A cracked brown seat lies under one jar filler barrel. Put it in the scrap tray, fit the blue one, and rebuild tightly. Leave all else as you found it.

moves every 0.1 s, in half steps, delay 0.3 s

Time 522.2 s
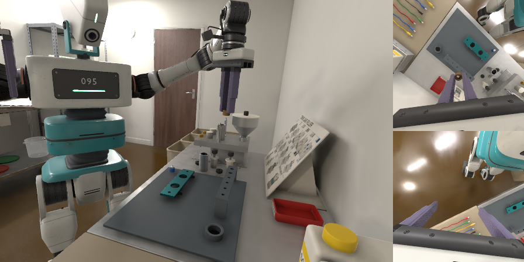C515 R379521356500600500585500553128e306478362 L523528394500600500453499588021e515483462

L500500502 B498501457
R502500500 L502500502 B498500466
R502500500 B499499475
R502500500 B499500484
L502500502 B500500493
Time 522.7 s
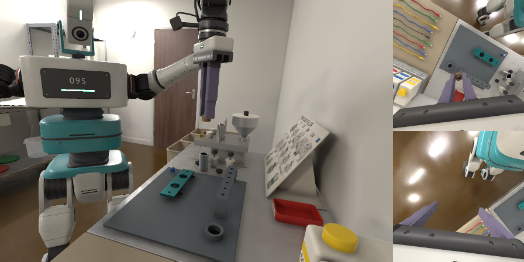C515 R359521361500600500594500535128e289478380 L507528370500600500472500596021e513483440

hold
hold
hold
R500500500 L500500500
hold
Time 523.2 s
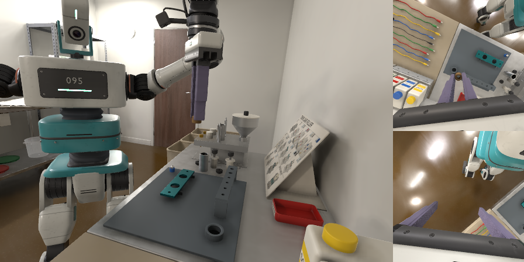C515 R355521362500600500595500532128e287478382 L504528366500600500476500597021e513483437

hold
L500480500
L504460502
L527460509e489476505
L559470516500502498500e495478516
L592482525498504496500
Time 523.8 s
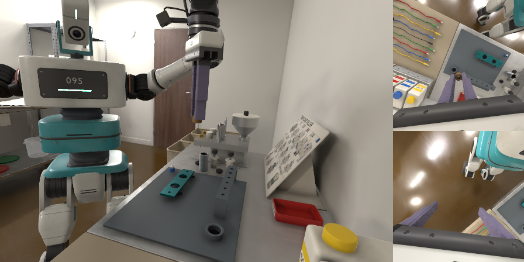C515 R355521362500600500595500531128e287478382 L504525366499600500476500597021e512481436

L616494531499504494500
L625506534499506492500
L625516534499506490500
L623530534499506490500
L622544532499506490500
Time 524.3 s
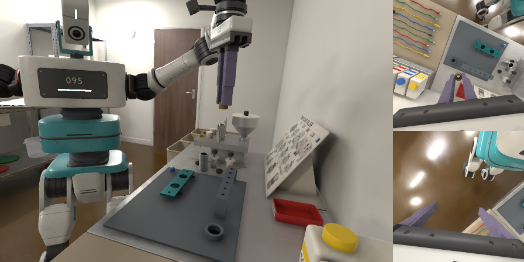C515 R355521362500600500595500531128e287478382 L526519371502600499478501598021e514481441

L614562529499506490500
L602578526501508490500
L588594522501508490500
L577606519499506490500
L561616514497506490500
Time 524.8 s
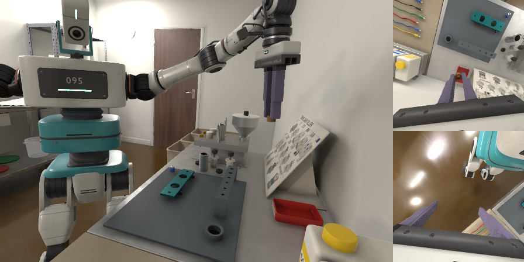C515 R355521362500600500595500531128e287478382 L559531380509600498485504599021e519489444

L547622510499508490500
L535626507499508490500
L526626504499506492500
L516620503499506494500e507536509
L508608503498504496500
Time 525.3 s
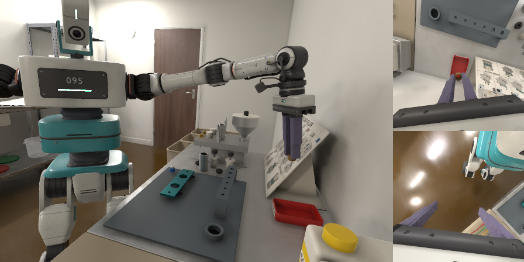C515 R355521362500600500595500531128e287478383 L576562384518598497492504600021e524503450

L504580500
L502554500
L500526498
hold
hold
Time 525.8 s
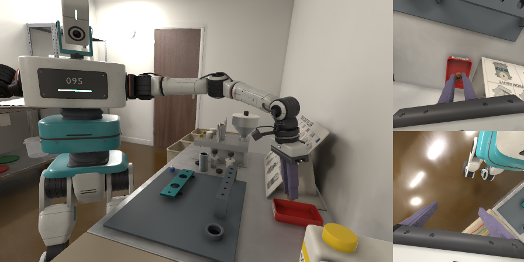C515 R355521362500600500595500531128e287478383 L580590385522598496495505600021e525511450

hold
L498510502
L496522502500502500500
L498528500
L500528500
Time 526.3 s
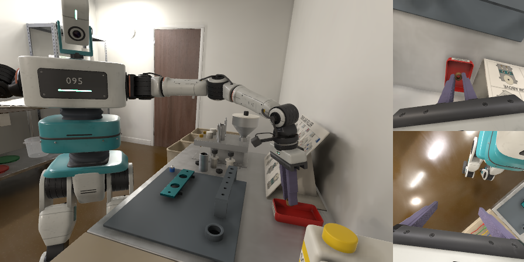C515 R355521362500600500595500531128e287478383 L580593385522598496495506600021e525512450

L500526500
L500520500
L500512500
hold
hold
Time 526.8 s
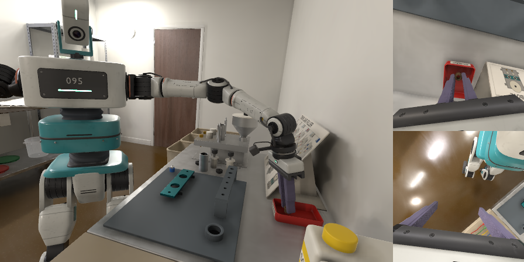C515 R355521362500600500595500531128e287478383 L579600385522598495496505600021e525514449

hold
L500500500500500500515
hold
hold
hold
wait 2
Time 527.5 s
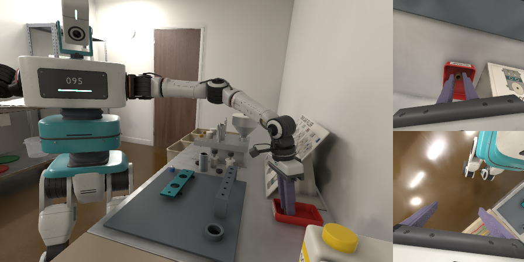C515 R355521362500600500595500531128e287478383 L579600385522598495496506600036e525515449

L500488500
L500470500
L500450500
L498434500
L496416500500498502500
L492396499502496504500
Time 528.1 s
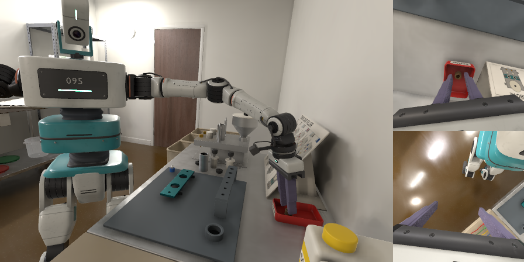C515 R355521362500600500595500531128e287478382 L579596385522598495496506600036e525512450

L486380497501494506500e492454495
L476374494501494506500e491452489
L465376491501494508500e487452485
L453382488501492508500e484450480
L439388484501492508500
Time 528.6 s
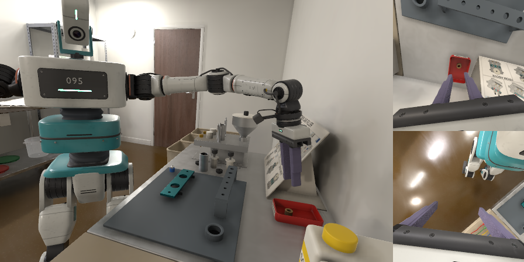C515 R355521362500600500595500532128e287477382 L577568384519598496493506600036e524502451

L427396481501492508500
L414410476501494510500
L400424470503494510500
L388442469503492508500
L380458469501492508500
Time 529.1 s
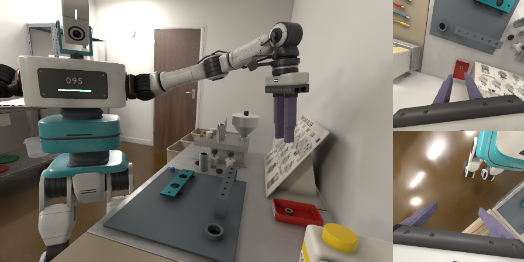C515 R355521362500600500595500531128e287478382 L561537380512599497486505599036e520489447

L377472466501494510500
L375486464501494510500e482480476
L379498464501494508500
L386506469501494506500
L408514475501496506500
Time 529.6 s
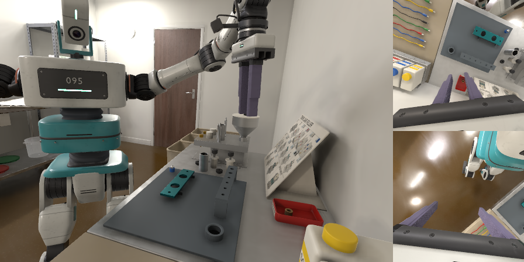C515 R355521362500600500595500531128e287478382 L529524372504600499479502598036e515483442

L439522482
L469520489
L488510495
hold
hold
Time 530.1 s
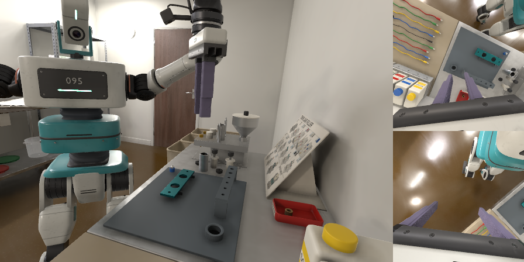C515 R355521362500600500595500531128e287478382 L504527366501600501476500597036e512482436

hold
hold
hold
L502502500
hold
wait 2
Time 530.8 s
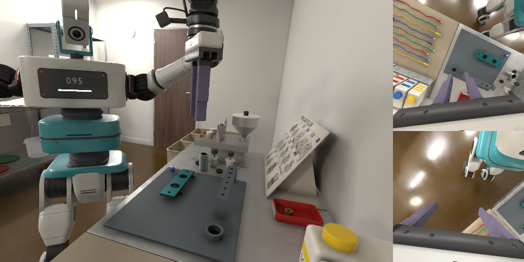C515 R355521362500600500595500531128e287478383 L504528365500600500476500597036e513482437

B500500502
B500500509
B500500518
L500500500 B500500528
R502500500 L502500500 B500500537
L502500502 B500500545
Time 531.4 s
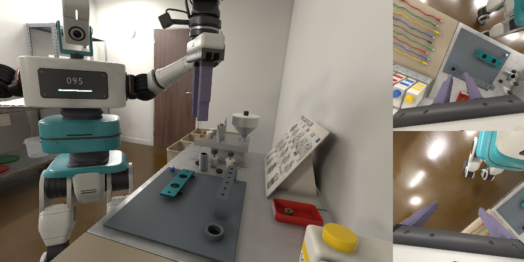C515 R357521361500600500594500534128e289478380 L506528369500600500473500596036e513482440

B500500553
B500500560
B500500566
R502500500 B500500570
L500500502 B500500574
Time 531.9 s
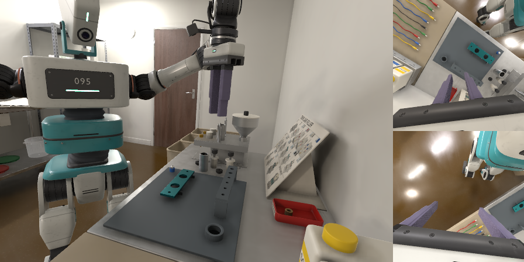C515 R376521357500600500586500551128e306478363 L521528392500600500456500590036e515482463

B500500577
B500500579
B500500579
B500500579
B500500577
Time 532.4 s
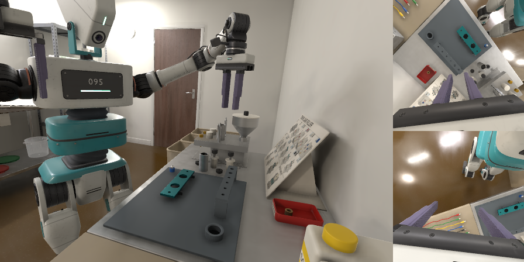C515 R407521358500600500568500573128e337477343 L535528433500600500432500573036e509482500

B500500573
B500500569
B500500564
B500500558
B500500551
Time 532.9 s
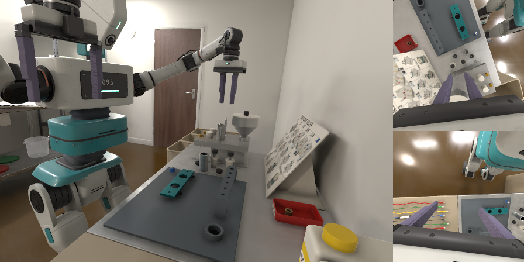C515 R435521368500600500544500590128e373477333 L537528476500600500414500551036e493482533

L500500498 B500500543
R498500498 B500500535
B500500526
B500500516
L500500498 B500500506
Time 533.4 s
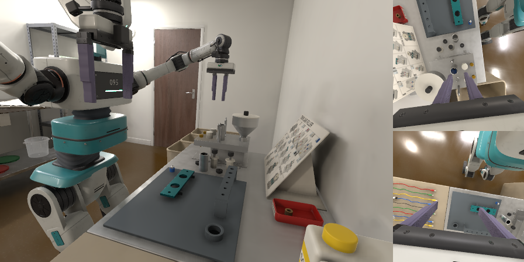C515 R452521378500600500527500596128e397478333 L532528504500600500406500534036e477482551

hold
hold
hold
L502500500
hold
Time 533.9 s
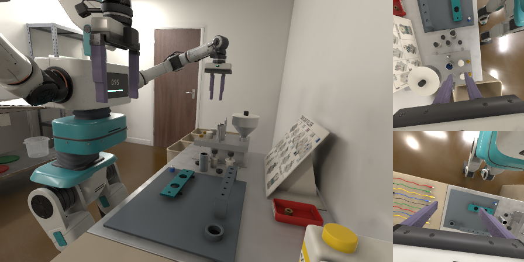C515 R454521380500600500524500597128e400478333 L530528507500600500405500531036e475482553

hold
hold
L489490487
L475480469
L453480443
L433488421
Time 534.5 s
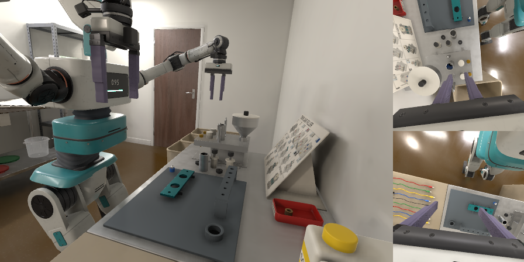C515 R454521380500600500524500597128e400478333 L530528507500600500405500531036e475482552

L422498408
L419508402e500478474
L419524402e503480468
L420538406e510488463
L426556411e516496461
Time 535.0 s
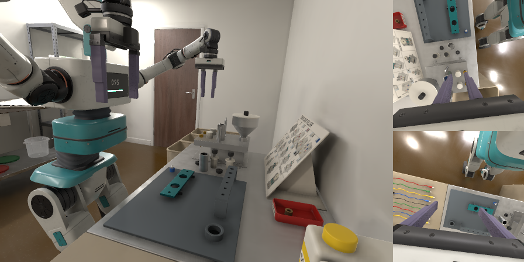C515 R454521380500600500524500597128e400478333 L514525488500600501405500531036e475477547

L431572417e520502458
L441588428e522512458
L450602439e526522458
L461614450e528530460
L470622461e530536463
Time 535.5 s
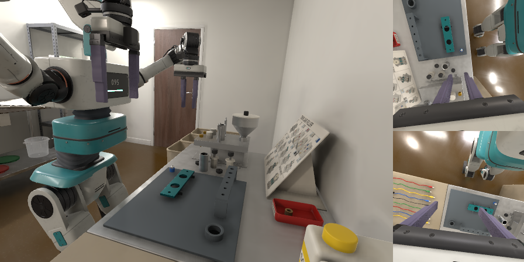C515 R454521380500600500524500597128e400478333 L493539464500600501405500531036e479476536

L477626472e529544465
L482626480e527550466
L489622487e525554470
L495610491e521550474
L498582496
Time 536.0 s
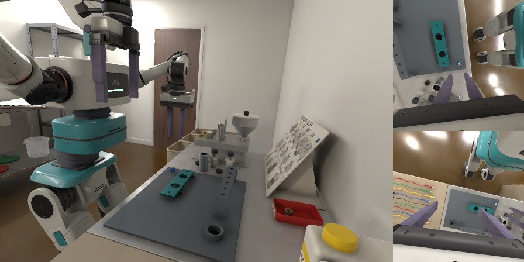C515 R454521380500600500524500597128e400478333 L484571453499600501405499531036e487486524

L500552500
L500526500
hold
hold
hold
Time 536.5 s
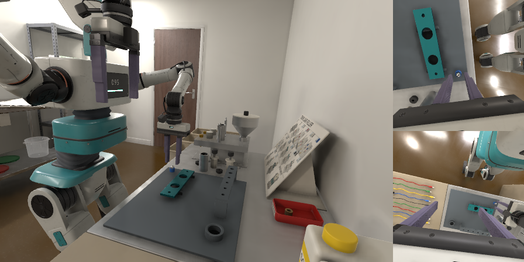C515 R454521380500600500524500597128e400478333 L482594451499600500405499531036e490496519

L502510502500502500500
L502522502
L500526500
L500522500
L500512500
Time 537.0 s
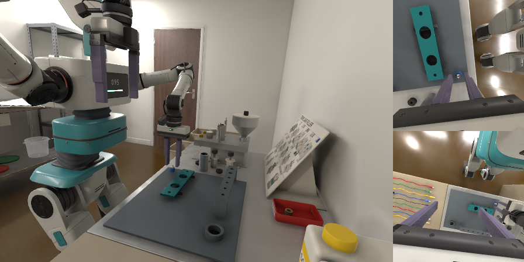C515 R454521380500600500524500597128e400478333 L483597452499600500405499532036e491497519

hold
hold
hold
hold
L500500500500500500464
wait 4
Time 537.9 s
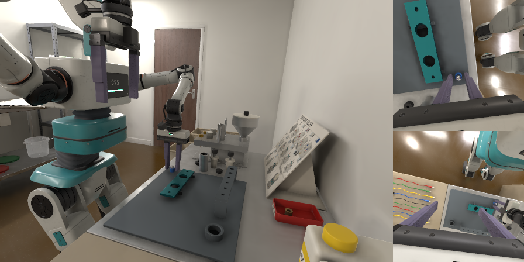C515 R454521380500600500524500597128e400478333 L483600452499600500405499532036e491499518

hold
L500490500
L500470500
L500450500
L502436500
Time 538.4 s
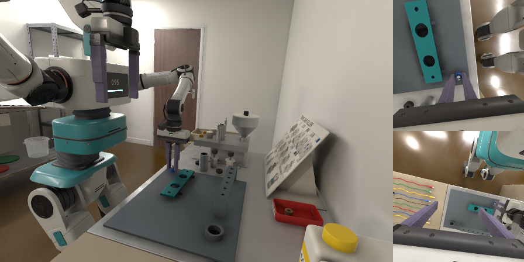C515 R454521380500600500524500597128e400478333 L483599452499600500405499532021e491499518

L507420507500496500500
L514400517500490500500
L527390531500486500500e473448548
L540394544502484500500e471454555
L553406559502482500500e470470561
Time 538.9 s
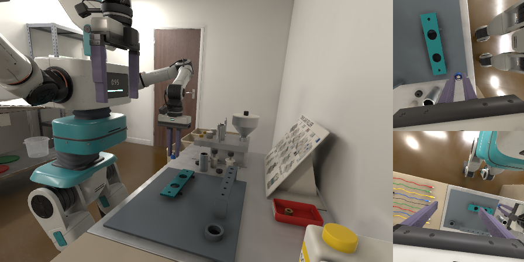C515 R454521380500600500524500597128e400478333 L484579453500600499404500528021e488489525

L563422572502480500500e472484564
L573438579502480500500e474494562
L578452584502482500500e479500554
L580464588502482500500e481506548
L582474592502480500500e484512543
